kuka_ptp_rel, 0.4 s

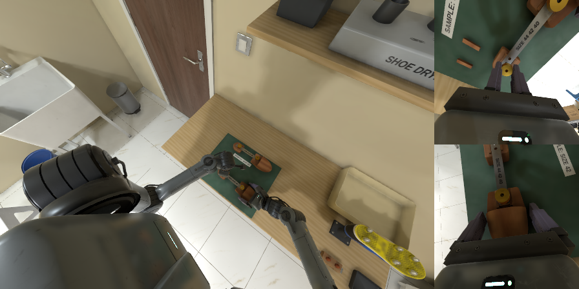R joints 43 24 -89 71 -37 6 -157, 388 11 29, -10 66 -74, 99 15 0, 94. L joints -11 0 -6 103 -23 -93 153, 360 174 75, 0 0 -100, -83 -56 0, 23. Torso joints 593. Base. Camera 198 46 904, 26 32 -91, 77 -64 0

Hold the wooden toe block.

R: GRIP(71.0)
L: PTP_REL {A1 0.09, A2 0.08, A3 -0.13, A4 -0.24, A5 0.07, A6 0.17, A7 0.08}
L: GRIP(0.3)
